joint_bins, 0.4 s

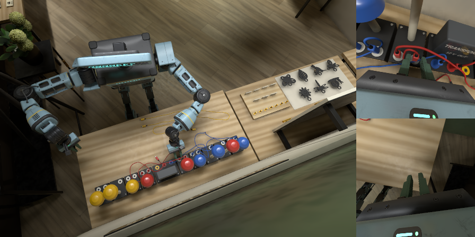R joints 147 74 -115 110 99 -81 5, 476 -395 1002, 16 9 -98, 49 -87 0, 16. L joints 97 38 -86 96 32 -69 77, 655 203 855, 68 8 -73, 13 -99 1, 26. Torso joints 409. Base. Camera 848 85 2208, -33 13 -94, 24 97 5

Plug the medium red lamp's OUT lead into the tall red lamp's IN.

128 128 128 128 128 128 128 37 129 130 129 134 129 124 129 60 128 128 128 128
